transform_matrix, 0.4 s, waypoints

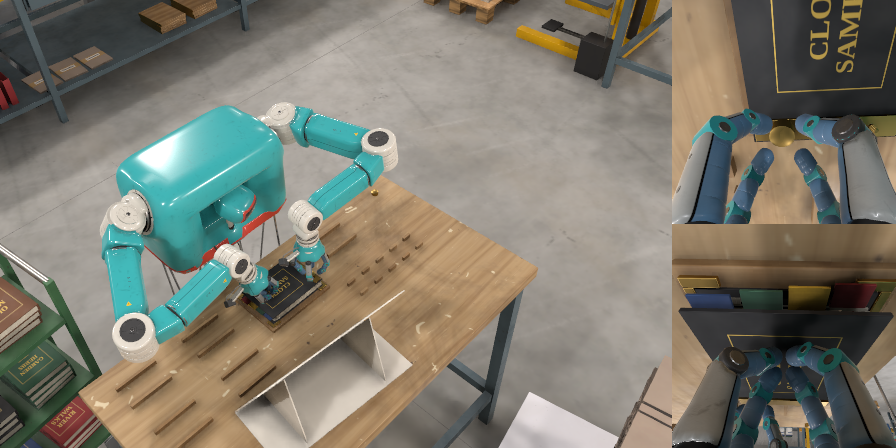R 311 -59 57, 2 41 -91, -72 64 27, 9, tips 0 -11 123, 12 0 123, 0 11 123, -12 0 123. L 349 69 66, -1 1 -100, -74 -67 0, 30, tips 0 22 124, 22 0 123, 0 -22 123, -22 0 123. Base. Camera 1316 -731 1494, -52 48 -71, 71 70 -4
right matrix: -0.696 -0.718 0.020 0.311 -0.650 0.642 0.407 -0.059 -0.305 0.270 -0.913 0.057; gripper: 0.009; thumb: 0.000 -0.011 0.123; index: 0.012 0.000 0.123; middle: 0.000 0.011 0.123; ring: -0.012 0.000 0.123
left matrix: 0.673 -0.740 -0.007 0.349 -0.740 -0.673 0.010 0.069 -0.013 -0.002 -1.000 0.066; gripper: 0.030; thumb: 0.000 0.022 0.124; index: 0.022 0.000 0.123; middle: 0.000 -0.022 0.123; ring: -0.022 0.000 0.123
base: 0.000 0.000 0.000

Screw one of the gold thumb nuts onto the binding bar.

right matrix: -0.698 -0.716 0.015 0.310 -0.650 0.643 0.405 -0.060 -0.300 0.273 -0.914 0.052; gripper: 0.015; thumb: 0.000 -0.016 0.125; index: 0.018 0.000 0.125; middle: 0.000 0.011 0.124; ring: -0.011 0.000 0.123
left matrix: 0.997 0.071 -0.009 0.350 0.071 -0.997 0.006 0.069 -0.009 -0.006 -1.000 0.066
